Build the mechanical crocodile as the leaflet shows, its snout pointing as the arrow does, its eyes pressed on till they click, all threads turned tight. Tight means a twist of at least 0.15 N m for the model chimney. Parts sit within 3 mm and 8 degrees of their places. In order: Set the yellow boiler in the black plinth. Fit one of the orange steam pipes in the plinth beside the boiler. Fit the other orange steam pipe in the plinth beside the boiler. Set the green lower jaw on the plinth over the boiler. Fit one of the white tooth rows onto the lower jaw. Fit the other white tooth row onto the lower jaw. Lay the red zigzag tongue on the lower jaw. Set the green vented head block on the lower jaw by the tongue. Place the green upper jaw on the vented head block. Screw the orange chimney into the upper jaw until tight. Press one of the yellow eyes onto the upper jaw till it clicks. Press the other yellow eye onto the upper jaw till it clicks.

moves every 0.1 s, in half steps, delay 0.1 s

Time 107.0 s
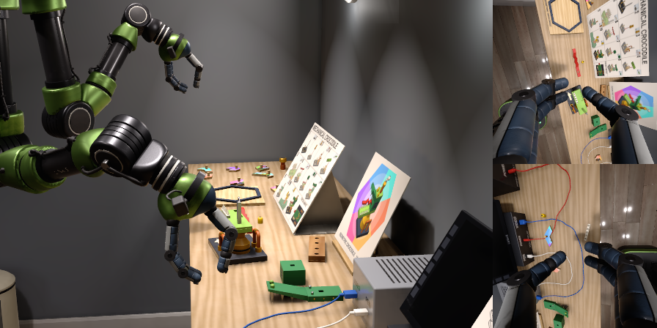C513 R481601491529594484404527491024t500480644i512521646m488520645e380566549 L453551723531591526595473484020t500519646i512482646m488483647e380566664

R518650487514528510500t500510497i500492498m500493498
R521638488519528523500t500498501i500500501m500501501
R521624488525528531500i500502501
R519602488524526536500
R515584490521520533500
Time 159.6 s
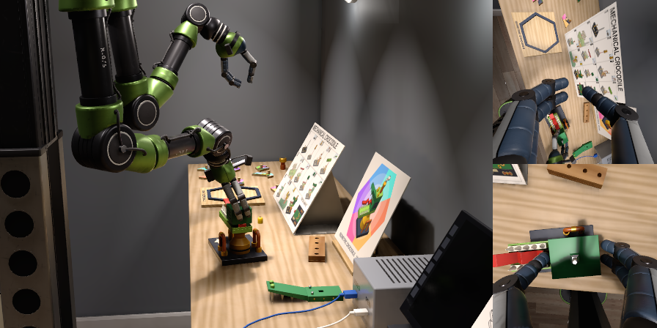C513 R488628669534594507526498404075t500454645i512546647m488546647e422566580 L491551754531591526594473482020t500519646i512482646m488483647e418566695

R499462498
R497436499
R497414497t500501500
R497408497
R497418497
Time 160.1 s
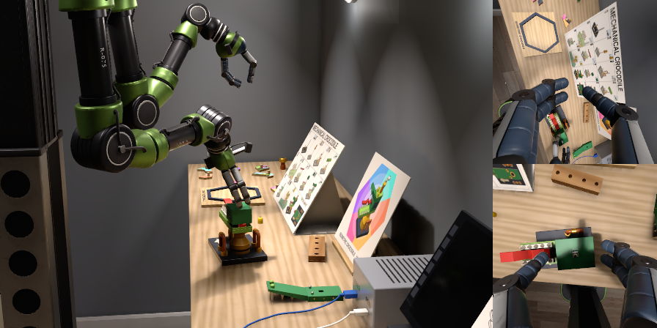C513 R488619670534594507526498404077t500452646i512546647m488546647e421566579 L491551754531591526594473482020t500519646i512482646m488483647e418566695

R499440498
hold
R499486498
hold
hold
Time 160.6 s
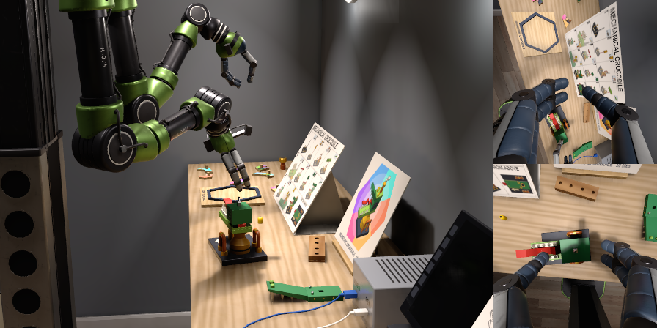C513 R488608669534594507526498404076t500453646i512546647m488546647e422566580 L491551754531591526594473482020t500519646i512482646m488483647e418566695

hold
R517494472507502508500t500501500i500499500m500499500
R539494445514504514500t500505500i500496500m500496500
R563504414520506518500t500501500i500499500m500499500
R578518395521506516500t500506500i500495500m500495500
R586530384518508508500t500499500i500501500m500501500
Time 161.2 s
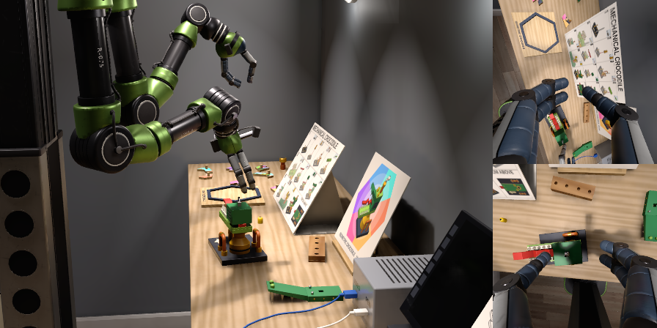C513 R493608663529595512524505403072t500455646i512544647m488544647e421566578 L491551754532591526594473482020t500519646i512482646m488483647e418566695

R587540381513510499500
R587546381505510496500
R586550384498512494500
R585554386491512499500
R586558388485512506500
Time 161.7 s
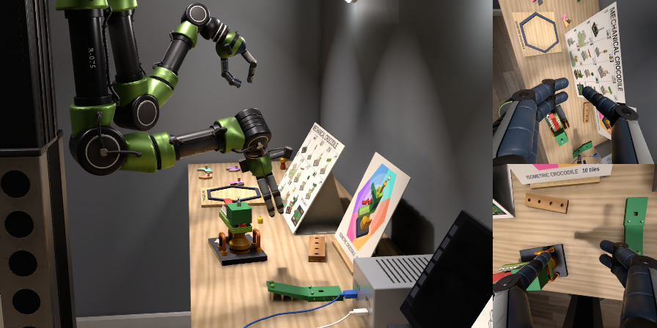C513 R509615641527594519519515403073t500455646i512545647m488544647e419566577 L491551753532591526594473482020t500519646i512482646m488483647e418566695

R587564390482510515500
R584566393479510523500
R575566405482510531500
R565562418482508532500
R550556436487506528500
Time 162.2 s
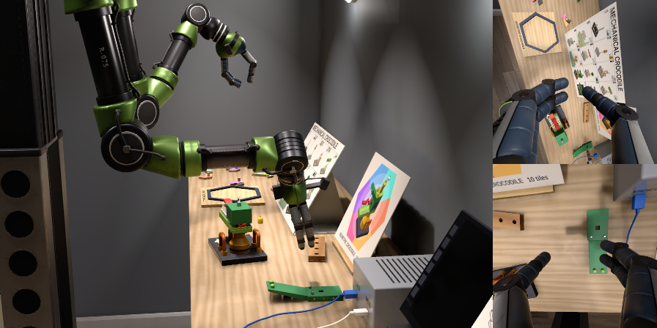C513 R526628618519598508511506401073t500455646i512545647m488545647e436565580 L491551754532591526594473482020t500519646i512482646m488483647e418566695

R537550450490504523500
R521546466493504515500
R513540478
R506526489
hold
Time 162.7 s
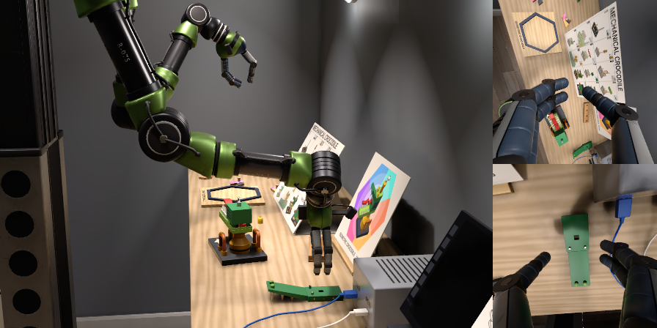C513 R535641606501600500506500400073t500455646i512545647m488545647e453560580 L491551753531591526594473482020t500519646i512482646m488483647e418566695

R499502498500500500500
hold
R497500499
hold
R499512498
R499532498500498500500
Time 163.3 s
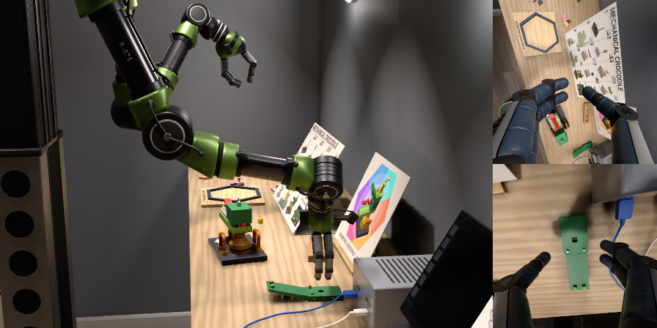C513 R536643605501600500506500400073t500455646i512545647m488545647e455559580 L491551753531591526594473482020t500519646i512482646m488483647e418566695

R500552500
R500566500
R500564500
R497554499
R496538500500500500500
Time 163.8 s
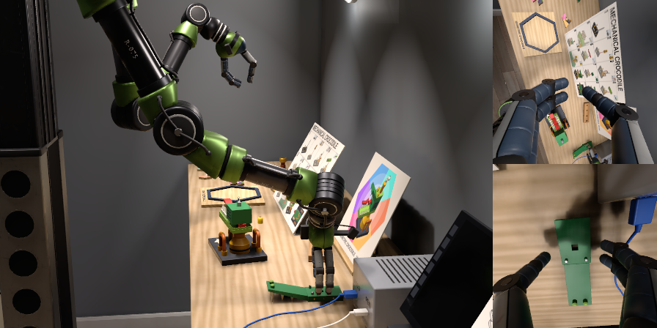C513 R536652605500600500507500400073t500455646i512545647m488545647e461557581 L491551753531591526594473482020t500519646i512482646m488483647e418566695

hold
R497506499
hold
hold
hold
Rt500508500i500492500m500492500
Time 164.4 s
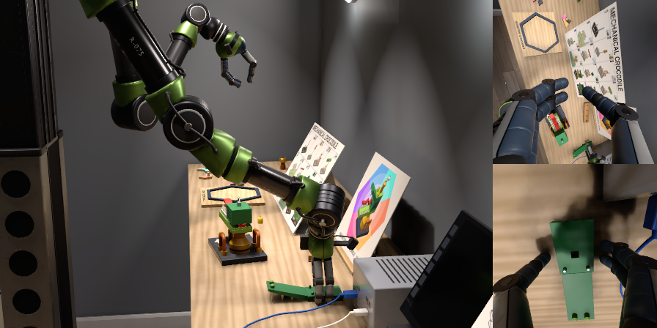C513 R536658605500600500507500400073t500455646i512545647m488545647e465555581 L491551753532591526594473482020t500519646i512482646m488483647e418566695

Rt500511500i500489500m500488500
Rt500511500i500489500m500488500
Rt500512500i500488500m500488500
Rt500512500i500487500m500488500
Rt500505499i500497499m500497499
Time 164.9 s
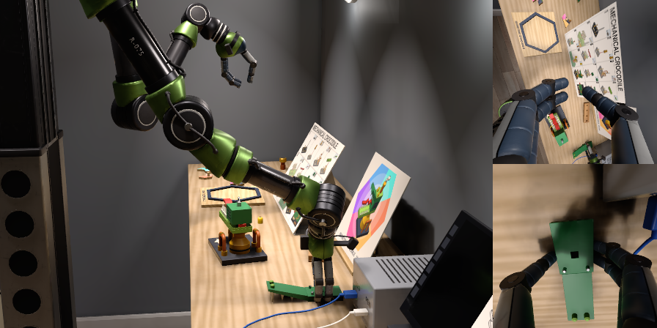C513 R536658605500600500507500400050t500466646i512533647m488533647e465555581 L491551753531591526594473482020t500519646i512482646m488483647e418566695

Rt500513496i500492497m500491497
Rt500521492i500486495m500485495
R500486500t500522493i500483496m500483496
R500464500t500522493i500481496m500481496
R497444499
R497434499t500521494m500480495
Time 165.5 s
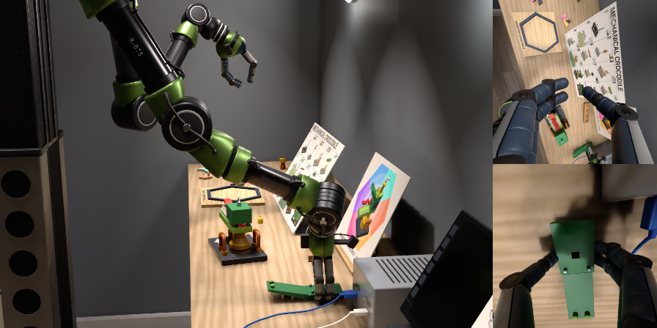C513 R536656605500600500507500400048t500468645i512533646m488533647e463555581 L491551754531591526594473482020t500519646i512482646m488483647e418566695

R495444498
R497464499
hold
hold
hold
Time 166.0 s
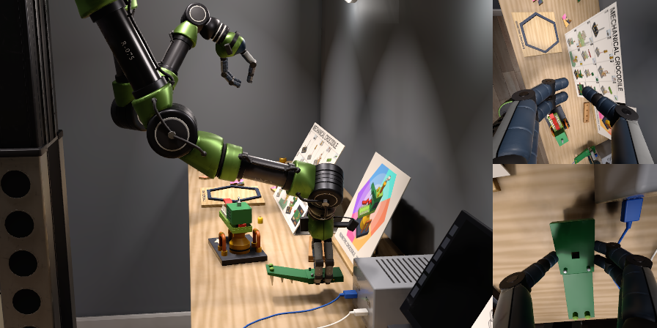C513 R536647605500600500507500400048t500468645i512533646m488533647e457558580 L491551753532591526594473482020t500519646i512482646m488483647e418566695

R497498499
R496496495500502500500
R486480475501512491500
R474460450502526482500
R457442420503540473500
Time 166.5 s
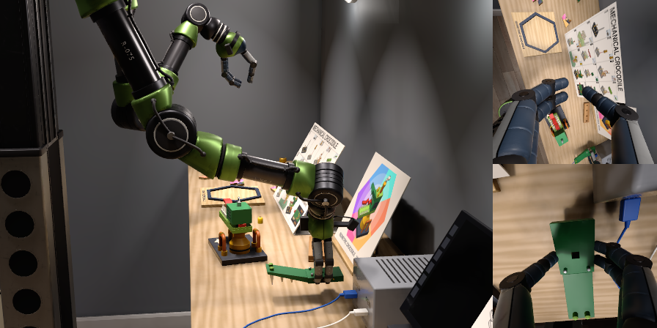C513 R536646605500600500506500400048t500468645i512533646m488533647e455559580 L491551754531591526594473482020t500519646i512482646m488483647e418566695

R443434395504550466500
R435434379506552466500
R432436372509554469500
R435438369508552476500
R436440370507550480500
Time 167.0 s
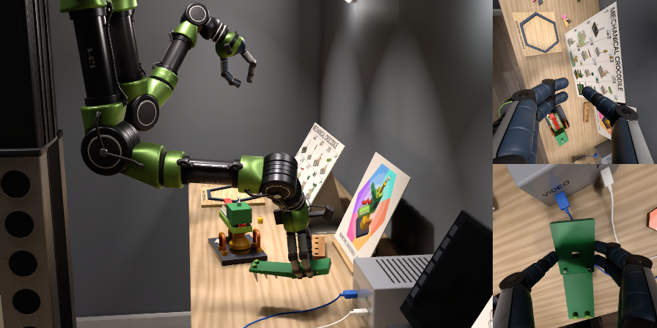C513 R525634584522597500473506404048t500468645i512533646m488533647e423566576 L491551753532591526594473482020t500519646i512482646m488483647e418566695

R438442370504550488500
R437444368503550492500
R436446366501550497500
R434448367499550503500
R436448366498548505500
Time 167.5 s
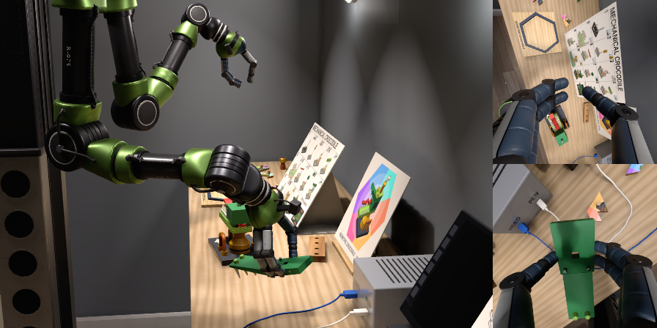C513 R512622557531595494442514420048t500468645i512533646m488533647e407565583 L491551753531591526594473482020t500519646i512482646m488483647e418566695

R436448366496548506500
R436450366496548506500
R436450366495548504500
R436452366494548502500
R436452366494546500500
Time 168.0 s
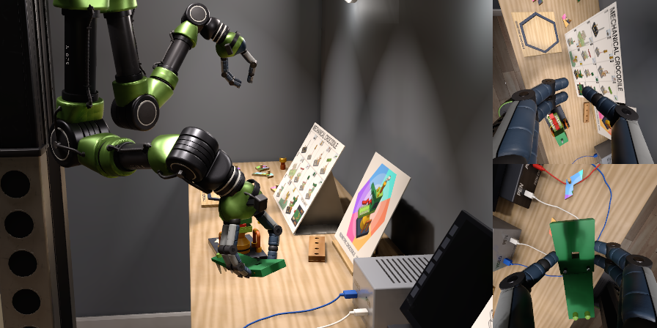C513 R498611530524596484418511444048t500468645i512533646m488533647e408565588 L491551753531591526594473482020t500519646i512482646m488483647e418566695

R440458375495542498500
R445464388496536495500
R454472406497528493500
R461476421498520494500
R468482437
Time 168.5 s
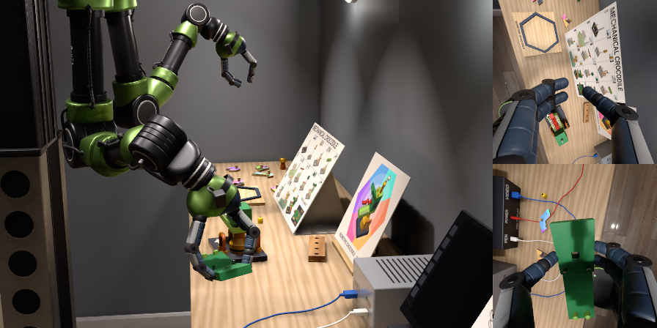C513 R486603505521595475406512469048t500468645i512533646m488533647e414566586 L491551753531591526594473482020t500519646i512482646m488483647e418566695

R474486450
R483492468
hold
hold
hold
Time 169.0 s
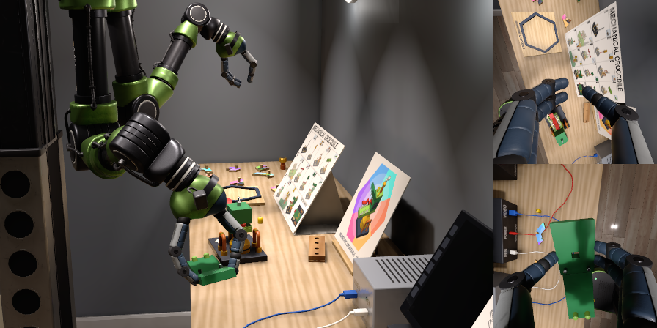C513 R482601496521594473405513473048t500468645i512533646m488533647e417566582 L491551753531591526594473482020t500519646i512482646m488483647e418566695

hold
hold
B500502500
B501508500
B502514500
B503520501
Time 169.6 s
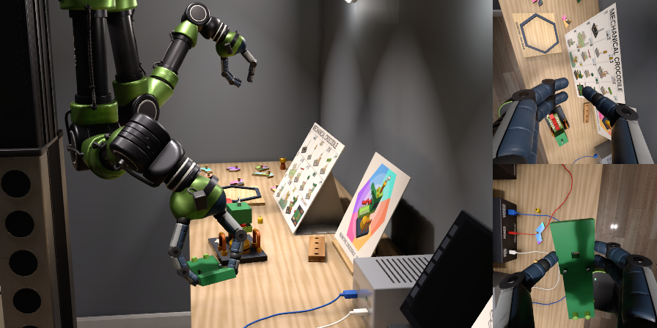C513 R482601497521594474405513473048t500468645i512533646m488533647e417566584 L491550754531591526594473482020t500519646i512482646m488483647e418566697

B503526501
B503532501
B504537501
B505542501
B505546500
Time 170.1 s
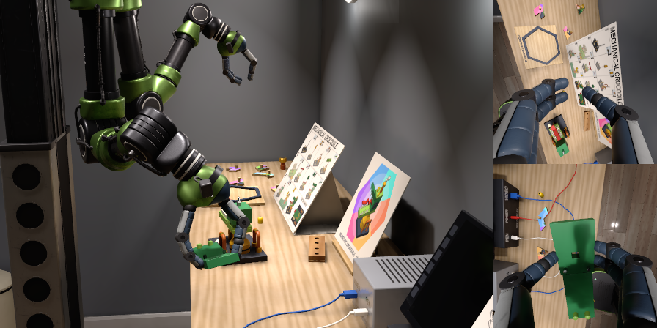C513 R483601513521594473405513473048t500468645i512533646m488533647e418566599 L491551770531591526595473482020t500519646i512482646m488483647e418566712

B506550501
B506554501
B506558501
B507561501
B507563502
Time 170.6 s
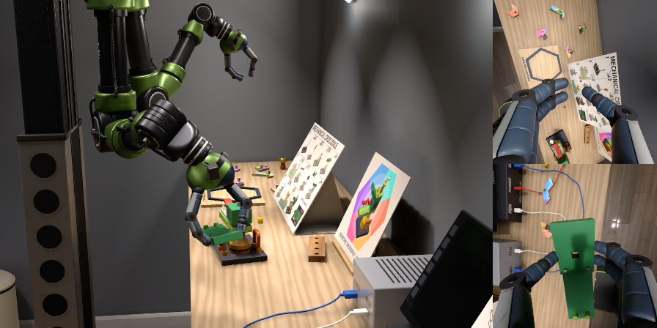C513 R484601541521594474405513472048t500468645i512533646m488533647e419566628 L492551799531591526595473482020t500519646i512482646m488483647e419566741

B507565502
B508567501
B508568501
B508569501
B508569502
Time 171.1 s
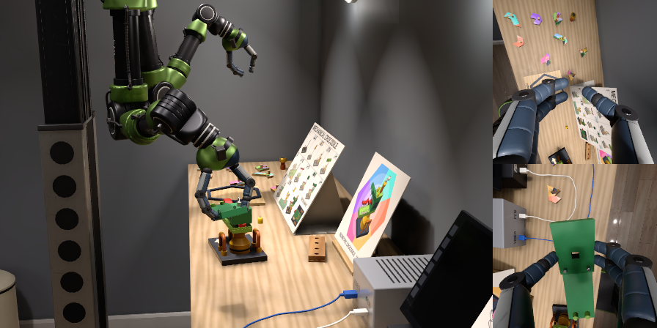C513 R486601583521594474405513472048t500468645i512533646m488533647e420566665 L492551840531591526595473483020t500519646i512482646m488483647e419566778

B507568502
B507566501
B507565501
B507563502
B507561501
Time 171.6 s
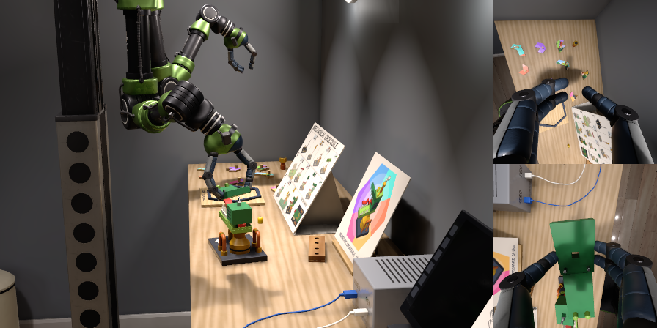C513 R487600621521594474405513471048t500468645i512533646m488533647e421566702 L492551878531591526595473484020t500519646i512482646m488483647e419566815

B507558501
B506554501
B506550501
B505546501
B505541501
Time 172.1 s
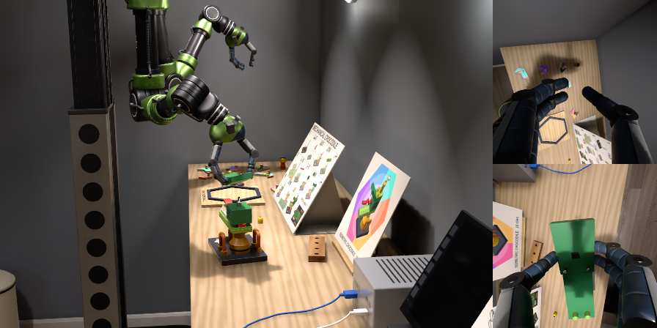C513 R488600652521594473405513471048t500468645i512533646m488533647e421566734 L492551910531591526595473484020t500519646i512482646m488483647e420566847

B504536501
B503531501
B503526501
B503520500
B502514500
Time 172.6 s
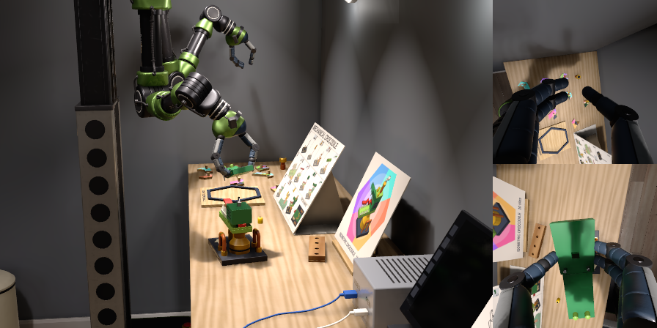C513 R489600669521594474405513471048t500468645i512533646m488533647e422566753 L492551926531591527595473484020t500519646i512482646m488483647e420566866

Rt500520495 B500508500
hold
hold
hold
hold
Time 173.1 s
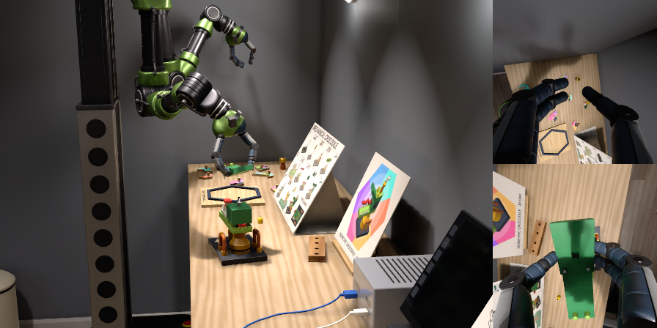C513 R488600672521594474405513471048t500468645i512533646m488533647e422566757 L491551930531591527595473484020t500519646i512482646m488483647e419566870

hold
hold
hold
hold
hold
